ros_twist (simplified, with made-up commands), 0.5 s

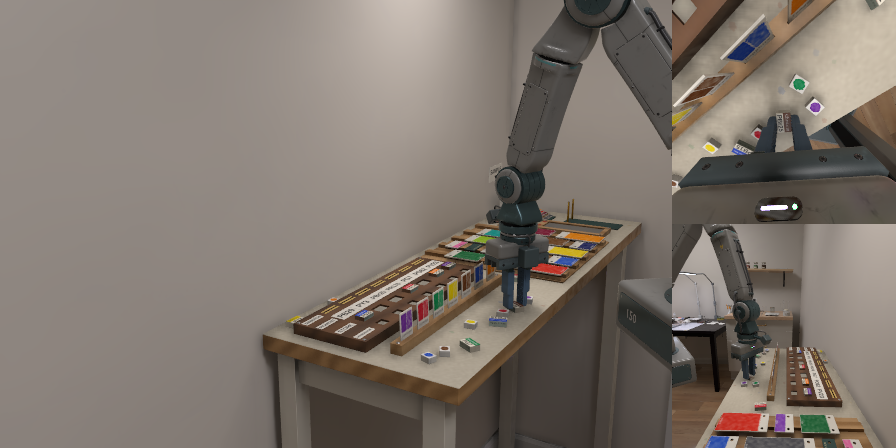R 319 -225 -1, 0 0 -100, -95 -31 0, 20. Base. Camera 756 1027 491, -8 -96 -25, -100 9 -2

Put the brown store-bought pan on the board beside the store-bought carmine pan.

twist: {linear: {x: 0.073, y: -0.014, z: 0.113}, angular: {x: 0.00, y: 0.00, z: 0.70}}
gripper: {position: 0.015}
cmd_vel: {linear: {x: 0.000, y: 0.000}, angular: {z: 0.000}}
